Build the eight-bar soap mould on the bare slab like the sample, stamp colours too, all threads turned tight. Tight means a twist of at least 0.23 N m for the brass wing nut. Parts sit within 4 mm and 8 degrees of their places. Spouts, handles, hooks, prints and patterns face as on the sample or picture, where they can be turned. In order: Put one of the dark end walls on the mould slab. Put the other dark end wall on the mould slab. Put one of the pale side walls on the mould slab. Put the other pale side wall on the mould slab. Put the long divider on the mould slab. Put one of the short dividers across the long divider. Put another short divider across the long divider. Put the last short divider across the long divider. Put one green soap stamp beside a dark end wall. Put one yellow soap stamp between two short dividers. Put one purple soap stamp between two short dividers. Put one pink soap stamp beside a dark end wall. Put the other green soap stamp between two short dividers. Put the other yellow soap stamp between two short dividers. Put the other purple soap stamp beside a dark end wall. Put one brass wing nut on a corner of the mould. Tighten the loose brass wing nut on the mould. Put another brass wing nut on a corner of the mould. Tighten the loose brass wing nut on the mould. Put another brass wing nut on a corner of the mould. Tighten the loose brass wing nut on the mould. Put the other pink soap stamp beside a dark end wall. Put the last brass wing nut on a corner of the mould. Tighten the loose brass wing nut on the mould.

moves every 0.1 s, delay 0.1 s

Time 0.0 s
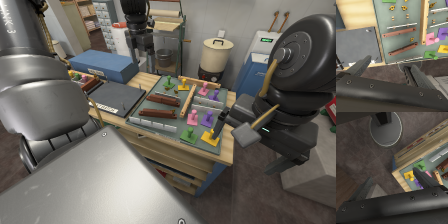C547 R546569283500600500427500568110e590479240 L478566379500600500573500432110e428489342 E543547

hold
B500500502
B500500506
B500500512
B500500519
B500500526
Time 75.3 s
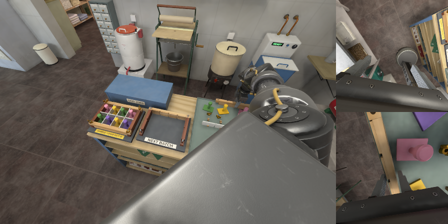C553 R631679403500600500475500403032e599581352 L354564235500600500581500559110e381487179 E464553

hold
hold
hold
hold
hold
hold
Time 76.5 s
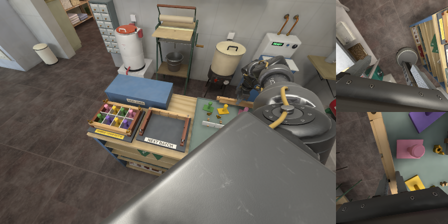C553 R631667404500600500475500403020e607568351 L354564235500600500581500559110e381487179 E464553

R481447489
R464464481
R449482474
R440495470
R435500469500501501500
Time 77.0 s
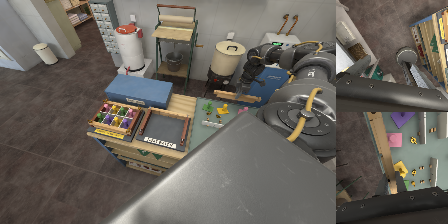C553 R612651394501600500475501403020e622554341 L354564236500600500581500559110e381487179 E464553

R434500468
R434500467
R435500468
R435501467e485501516
R435501468e478500521
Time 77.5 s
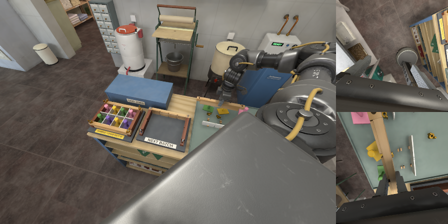C553 R580652379500600501474501403020e620555343 L354564236500600500581500559110e381487179 E464553

R435500468
R435500467
R437500468
R436500468
R435500468
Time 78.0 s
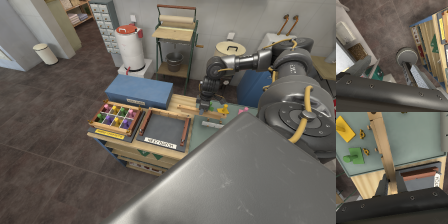C553 R551652364500600501474501403020e607557353 L354565235500600500581500559110e381487179 E464553

R437500468e438508528
R437500467e429500526
R437499468e424497522
R437498468e418492516
R437499468e418495509
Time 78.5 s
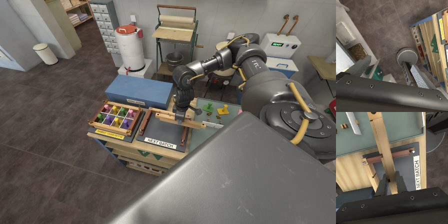C553 R519652348500600500474500403020e575559367 L354565235500600500581500559110e381487179 E464553

R438499469e422498502
R450508474e437508496
R469522484e462519494
R487530494e484523495
R498527499500501501500e496520496
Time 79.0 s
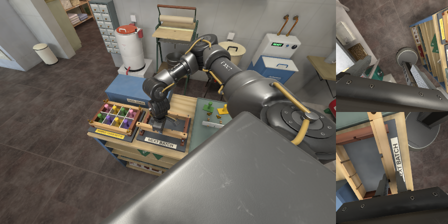C553 R495659336501600500474500403020e540564368 L354565236500600500581500559110e382487179 E464553

R502518500e500512498
R501508500
hold
hold
hold
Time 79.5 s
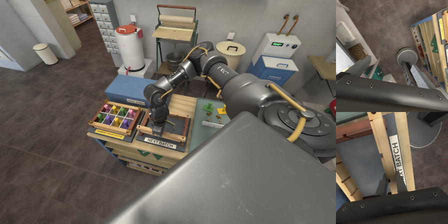C553 R495664336500600500473500404020e539567367 L354565235500600500581500559110e381487179 E464553

R501502501
R501504502499499500500
R501506501
R500507500500500500500
R500507499
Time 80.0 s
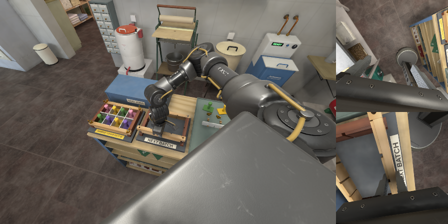C553 R495666336500600499474499403020e539568366 L354564235500600500581500559110e381487179 E464553

R500507500
hold
hold
hold
hold
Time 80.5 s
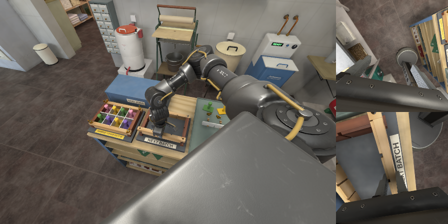C553 R495668336500600500474500404020e539570366 L354564235500600500581500559110e381487179 E464553

hold
R500502500
R500505501
R500508501
R500507500
R500505500
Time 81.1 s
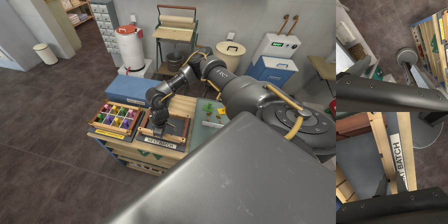C553 R495670337500600500474500404020e540571366 L354564236500600500581500559110e381487179 E464553

hold
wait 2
R500502500
R500500500500500501500
R501500501
R501501502
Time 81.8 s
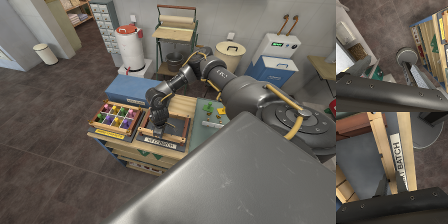C553 R495670337500600500474500404020e540571366 L354565235500600500581500559110e381487179 E464553

R500501502
R499501502
R498501500
R498501499
R499502498
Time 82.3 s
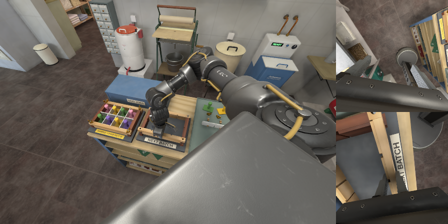C553 R495670337500600500474500404020e539572366 L354564236500600500581500559110e381487179 E464553

R501502498
R502502499
R502502501
R501502502
R500503503
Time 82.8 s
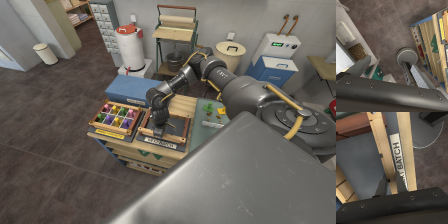C553 R495670337500600500474500404020e541572366 L354565236500600500581500559110e381487179 E464553

R500503502
R500504501
R500504500
hold
hold
hold
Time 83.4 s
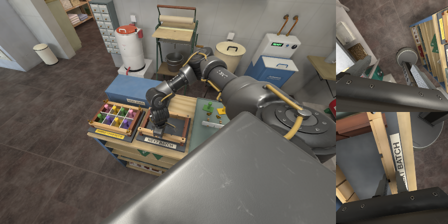C553 R495670337500600500474500404020e540572366 L354565236500600500581500559110e381487179 E464553

R500502500
R500500500500500501500
R499500501
R498501501
R498501500
R499501499
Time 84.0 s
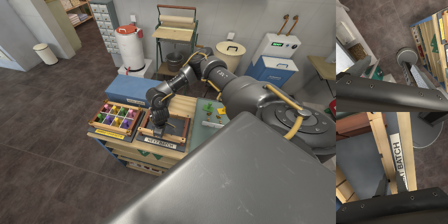C553 R495670337499600500473500404020e540572366 L354564236500600500581500559110e381487179 E464553

R500501499
R501501499
R502501501
R502501502
R500502503
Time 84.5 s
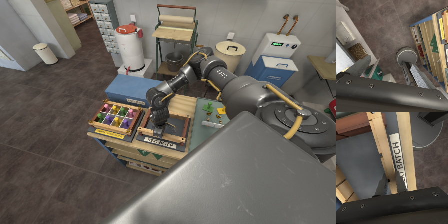C553 R495670337499600500473500404020e541572366 L354565236500600500581500559110e381487179 E464553

R499502502
R498502501
R497502500
R498502499
R500502498
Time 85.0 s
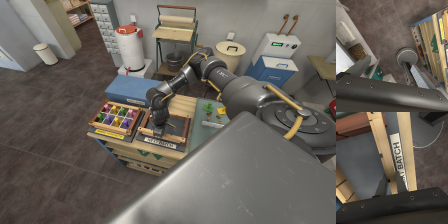C553 R495670337499600500473500404020e540572366 L354564236500600500581500559110e381487179 E464553

R501502499
R503503500
R501503501
R500504501
hold
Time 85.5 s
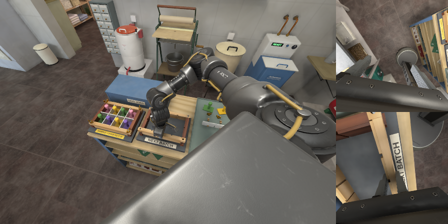C553 R495670337499600500474500404020e541572366 L354565236500600500581500559110e381487180 E464553

hold
hold
hold
hold
R500500501
R500496501
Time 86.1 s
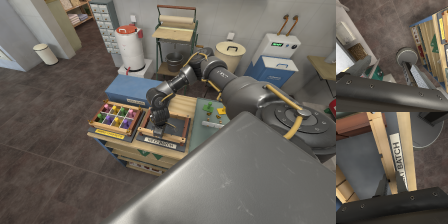C553 R495670337499600500474500404020e541572366 L354565236500600500581500559110e381487179 E464553

R500495501
hold
hold
hold
hold
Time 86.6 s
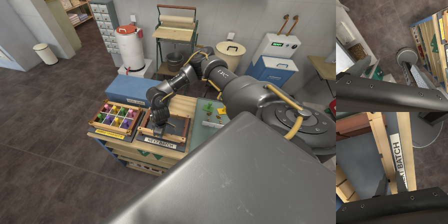C553 R495669337499600500473500404020e541571366 L354564236500600500581500559110e381487179 E464553

R499502500
R499504499
R498504498
R499502498
R500501499
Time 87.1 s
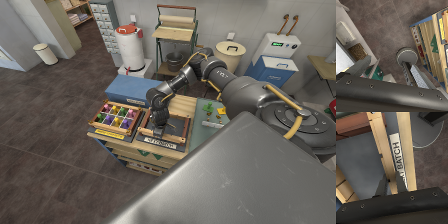C553 R495670336499600500473500404020e540572366 L354564235500600500581500559110e381487179 E464553

R501501500
R500501501
R500501502
R498501502
R497502501
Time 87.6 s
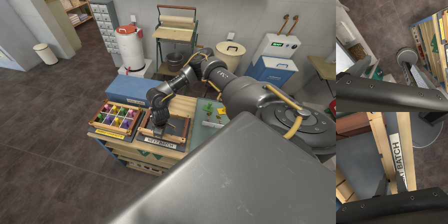C553 R495670336499600500474499404020e541572366 L354564236500600500581500559110e381487179 E464553

R497502500e494499499
R497502499
R499502498
R500502498
R501502500
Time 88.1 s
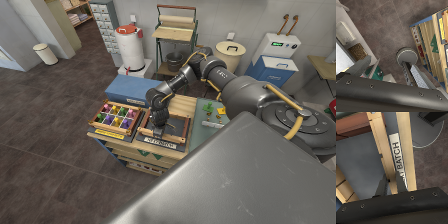C553 R495670336499600500473500404020e540571366 L354564235500600500581500559110e381487179 E464553

R501502502
R500502503
R499503503
R498503502
R499504500
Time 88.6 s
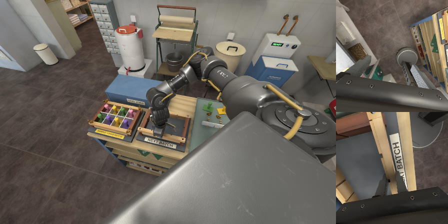C553 R495670337499600500474499404020e540572367 L354564236500600500581500559110e381487180 E464553

R499505500
hold
hold
R499502500500500501500
R500500501
R501500501
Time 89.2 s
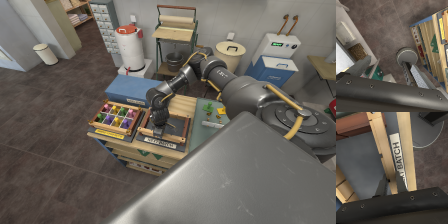C553 R495670337499600500474500404020e540572366 L354564236500600500581500559110e381487179 E464553

R501501502501500501500
hold
R499501502
R498501501
R497501500
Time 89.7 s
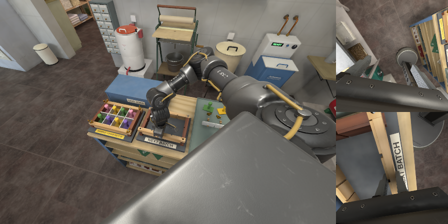C553 R495670337499600500473500404020e541572366 L354564236500600500581500559110e381487179 E464553

R498501499
R499502498
R501502498
R502502499
R502502501
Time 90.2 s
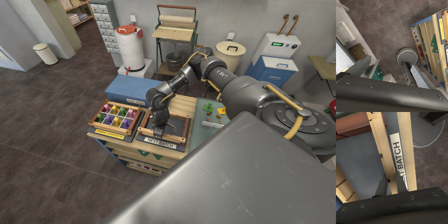C553 R495670336498600501474501404020e540572366 L354564235500600500581500559110e381487179 E464553

R501502503
R499500503
R497499502
R496499501
R497500499
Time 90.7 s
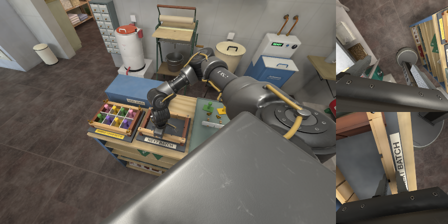C553 R495671337498600501473500404020e541572366 L354564236500600500581500559110e381487179 E464553

R498501499
R500501500
R500501501
hold
hold
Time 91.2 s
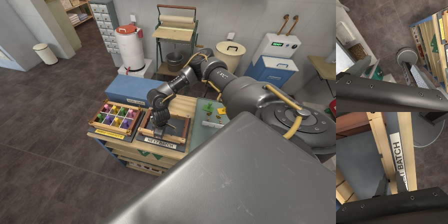C553 R495671336498600501474500404020e541573366 L354564235500600500581500559110e381487179 E464553

hold
hold
R500505500
R500510500
R500511500
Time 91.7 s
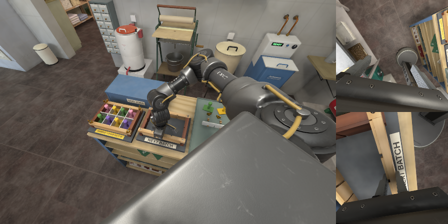C553 R495673336498600501474500404020e541573366 L354564236500600500581500559110e381487179 E464553

R500508500
hold
hold
R500501500500500501512
hold
hold
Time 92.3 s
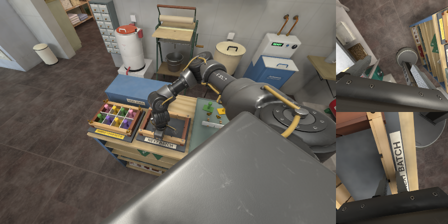C553 R495675337498600501474500404020e541576365 L354564236500600500581500559110e381487179 E464553

hold
hold
hold
R500501500500500500500
hold
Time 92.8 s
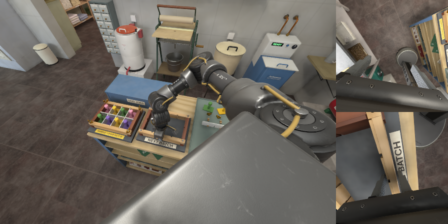C553 R495676336497600501473500404032e541576365 L354564235500600500581500559110e381487179 E464553

hold
hold
R500489500
R500476500e499480505
R500462500
R500456499
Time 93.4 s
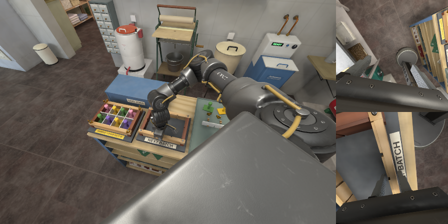C553 R495670336497600501474500404032e541569366 L354564235500600500581500559110e381487179 E464553

R500462499
R500475500
R500488501
hold
hold
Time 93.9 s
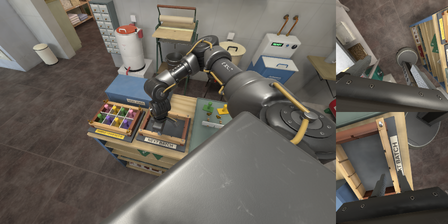C553 R495656336498600501474500404032e542562368 L354565236500600500581500559110e381487179 E464553

R500500500
hold
B496500499
B484500497
B468500494
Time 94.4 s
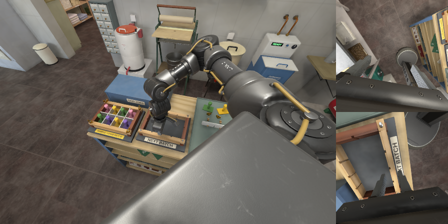C553 R496656336498600500474500404032e543561366 L354565235501600499581500559110e382487178 E464553

B455500491
B449501490
B450501490
B458500493
B472500496
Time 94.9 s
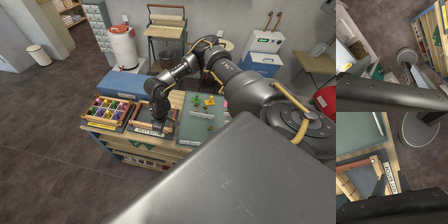C553 R494655337497600501474500404032e539562370 L354564236500600500581500559110e379487181 E464553

B489500497
hold
hold
hold
hold
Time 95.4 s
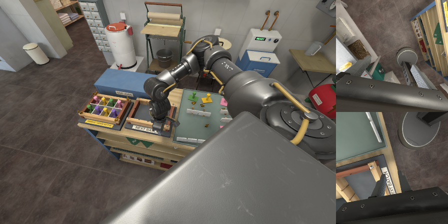C553 R495656336498600500474500404032e543562367 L354565235501600499581500559110e382487178 E464553

hold
hold
hold
hold
hold
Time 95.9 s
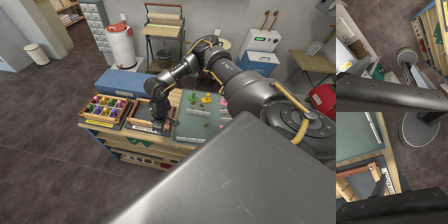C553 R495656336498600501474500404032e542562368 L354565235500600500581500559110e381487179 E464553

hold
R512501498500499500500
R524503497500498500500
R539506497500497500500
R549508497500496499500
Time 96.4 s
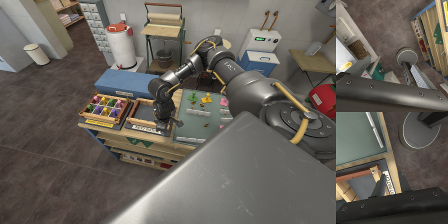C553 R503657336498600501476500403032e549563369 L354565236500600500581500559110e381487179 E464553

R556509496500496499500
R557509495500496499500
R557509494499496499500
R555508494499496499500e559502489
R554508495500496499500e560501485
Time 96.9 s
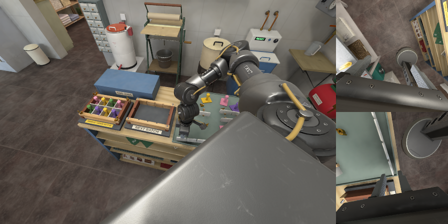C553 R528661334499600500482500402032e571566367 L354565235500600500581500559110e381487179 E464553

R550508496500496500500e557498481
R540506497500497500500e546497482
R526504498500498500500e529499486
R513502499
hold
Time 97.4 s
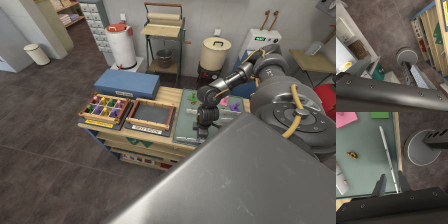C553 R548664332499600500488500401032e597565358 L354564235500600500581500559110e380487179 E464553

hold
hold
hold
R500500500500500500485
hold
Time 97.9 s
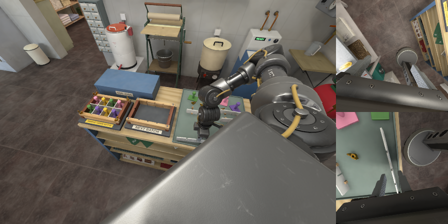C553 R549664332499600500488500401032e597565358 L354565235500600500581500559110e381487179 E464553

hold
hold
hold
hold
R501506500
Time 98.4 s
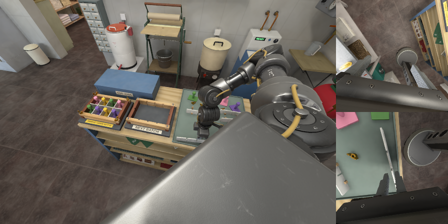C553 R549664332499600500488500401017e597565358 L354565235500600500581500559110e381487179 E464553

R500516501500500499500
R500525501
R500528501
R500525500
R500520500
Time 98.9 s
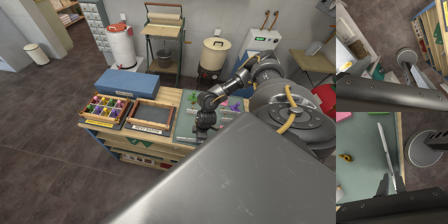C553 R549675332501600500488500401017e595572357 L354565235500600500581500559110e381487179 E464553

R500513500
hold
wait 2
R500500500
R500500500500500500483
hold
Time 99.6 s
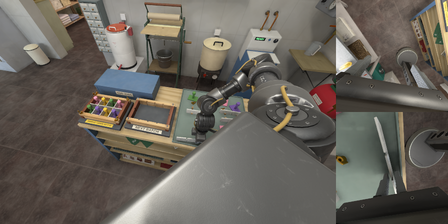C553 R549679332500600500488500401017e594574357 L354565235500600500581500559110e381487179 E464553

hold
hold
R500498500
R500488500
R500475500
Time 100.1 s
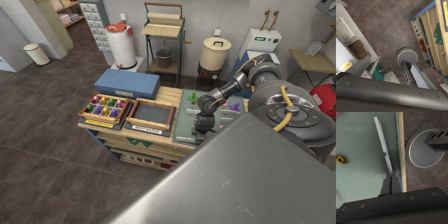C553 R549678332500600500488500401003e595573357 L354565235500600500581500559110e381487179 E464553

R497460502e501476505
R492452505e495473507
R477459515500501499500e481476514
R463473525500502499500e466483517
R454488531e458489518
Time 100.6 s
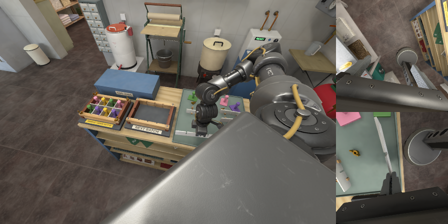C553 R544660335500600500487500401003e593563360 L354564236500600500581500559110e380487179 E464553

R450495533500502500500e456493515
R450499534500502500500e456497512
R451499534500502501500e457497509
R452499533500502501500
R452499533501502501500
